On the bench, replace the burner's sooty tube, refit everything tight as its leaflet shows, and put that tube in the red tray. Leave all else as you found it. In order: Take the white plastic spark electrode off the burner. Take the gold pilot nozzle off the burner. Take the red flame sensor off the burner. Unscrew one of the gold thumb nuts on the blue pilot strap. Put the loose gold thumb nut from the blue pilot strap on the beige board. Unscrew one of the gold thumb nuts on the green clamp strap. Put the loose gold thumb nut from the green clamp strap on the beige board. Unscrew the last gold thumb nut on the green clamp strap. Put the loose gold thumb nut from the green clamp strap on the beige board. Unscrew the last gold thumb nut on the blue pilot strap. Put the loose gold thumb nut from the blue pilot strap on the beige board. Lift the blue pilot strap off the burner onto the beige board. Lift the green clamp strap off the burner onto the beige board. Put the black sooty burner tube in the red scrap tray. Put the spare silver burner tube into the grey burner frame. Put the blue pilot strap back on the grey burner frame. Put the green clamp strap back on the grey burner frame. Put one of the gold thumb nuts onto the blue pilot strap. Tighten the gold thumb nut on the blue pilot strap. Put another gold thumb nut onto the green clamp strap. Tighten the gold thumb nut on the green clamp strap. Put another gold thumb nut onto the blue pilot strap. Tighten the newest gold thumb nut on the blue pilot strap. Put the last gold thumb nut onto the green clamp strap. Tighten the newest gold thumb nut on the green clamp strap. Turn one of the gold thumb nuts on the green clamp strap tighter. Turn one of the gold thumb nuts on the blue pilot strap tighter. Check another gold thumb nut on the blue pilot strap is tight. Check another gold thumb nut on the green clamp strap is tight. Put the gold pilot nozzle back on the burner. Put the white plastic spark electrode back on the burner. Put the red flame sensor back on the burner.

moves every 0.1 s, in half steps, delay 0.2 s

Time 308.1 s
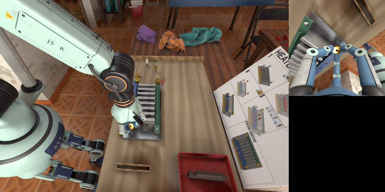C551 R481618313500600500402500482018t500483646i515509646m485508647e413501318

R500498500500396500500
R500500500500396500500i501501500m499500500
R500500500500396500500
R500500500500394500500
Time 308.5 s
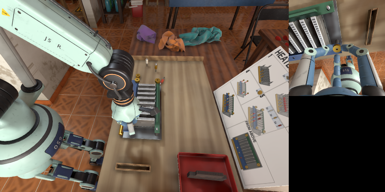C551 R481617313500600500444500417026t500479647i518511646m482511647e412501318

R500500500500394500500
R500504500498396500500
R500508500498404500500
R500510500500440502500
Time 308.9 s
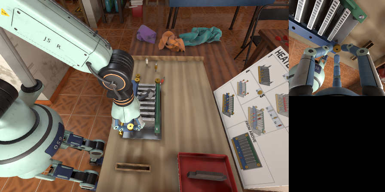C551 R481617314500600500512500401026t500479646i518511646m482511647e412501318

R500510500
R502506500500496500500
hold
hold
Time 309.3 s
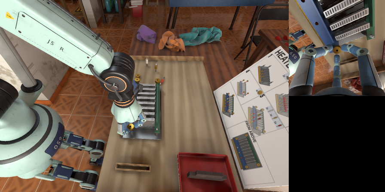C551 R481619313500600500555500416026t500479646i518511646m482511647e414502318

hold
R500500500500504500500t500505500i497498500m504497500
R498502500500506500500
R498502500500508500500t500505500i497498500m505497500
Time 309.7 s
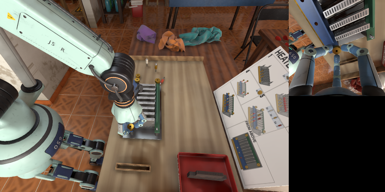C551 R481619313500600500555500416026t500479646i518511646m482511647e414502318

R500502500500510500500t500499500m500500499
R500502500500522500500t500503498i496498498m505497497
R500502500500538500500t500507497i492496496m509494495
R500500500500562500500t500510496i490495495m511492494
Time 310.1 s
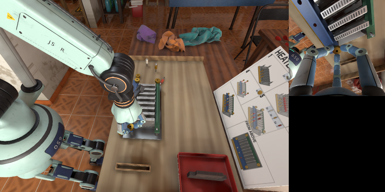C551 R481619313500600500548500412021t500482647i517509647m484510647e414502318

R500500500500582500500
R500500500500590500500m509491495
R500500500500594498500
R500500500500592498500i490495495
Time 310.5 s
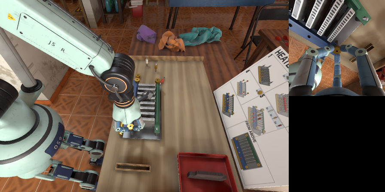C551 R481620313500600500499500400019t500483646i516509646m486510646e414502318

R500500500502592500500
R500500500502594500500
R500500500500588500500
R500500500500554500500
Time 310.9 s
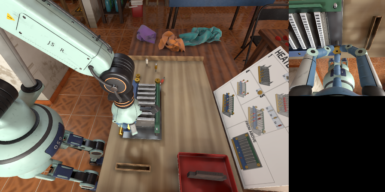C551 R481620313500600500434500425018t500483646i515509646m486510646e414502318

hold
hold
Ri490496496m508490495
Rt500507497i493497497m506493496
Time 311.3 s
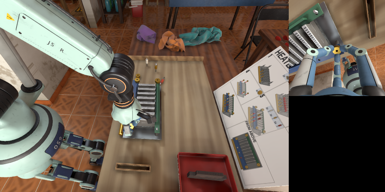C551 R481619313500600500414500450019t500483646i515508646m485510646e414502318

Rt500502499i498499499m502497499
R500498500t500499500i501500500m499501500
R500484500t500497500i503502500m497502500
R500472500500494500500t500497500
R500480500500458500500t500497500m497501500
R500494500498418500500t500498500
R502500500498402500500i501501501m498500500
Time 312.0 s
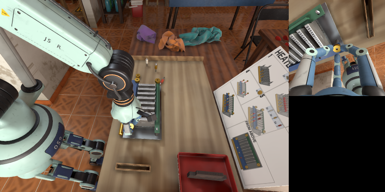C551 R481616313500600500415500448024t500480647i518510646m483511646e412501318

R500500500500398500500t500499500
R500500500500398500500
R500500500500400500500
R500502500500398502500
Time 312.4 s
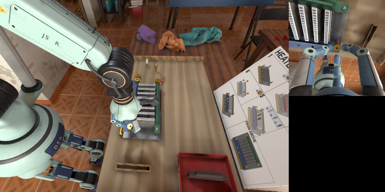C551 R481615313500600500477500403028t500478647i519511647m481512646e411500318

R500502500500398502500
R500502500500398500500
R500502500500396500500
R500504500500396500500
